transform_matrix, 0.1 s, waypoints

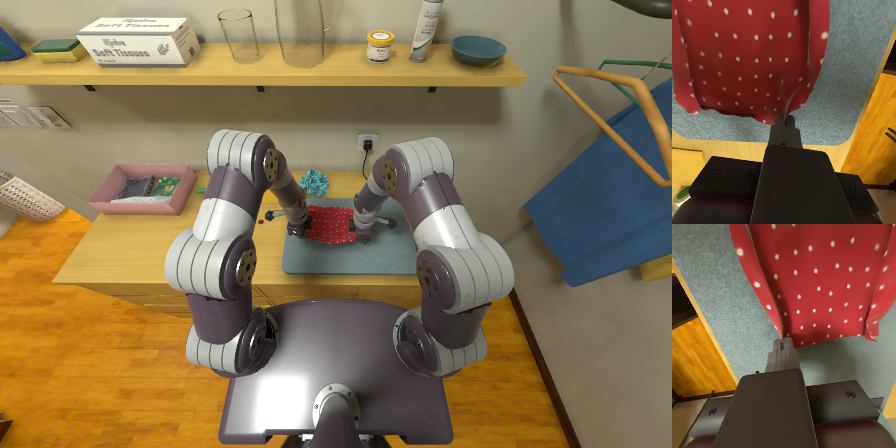R 408 -87 959, 2 0 -100, 100 0 2, 3. L 423 125 959, 2 0 -100, -99 16 -2, 2. Base. Head 0 57. Camera 14 0 1676, 54 0 -84, 0 -100 0
right matrix: -0.001 1.000 0.023 0.408 1.000 0.001 0.001 -0.087 0.001 0.023 -1.000 0.959; gripper: 0.003
left matrix: -0.156 -0.988 0.019 0.423 -0.988 0.156 -0.001 0.125 -0.002 -0.019 -1.000 0.959; gripper: 0.002
base: 0.000 0.000 0.000
head: 0.001 1.000

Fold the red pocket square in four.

right matrix: -0.004 1.000 0.031 0.413 1.000 0.004 -0.003 -0.090 -0.003 0.031 -1.000 0.991; gripper: 0.002
left matrix: -0.086 -0.996 -0.002 0.422 -0.996 0.086 -0.001 0.123 0.001 0.002 -1.000 0.991; gripper: 0.003
head: 0.003 0.997
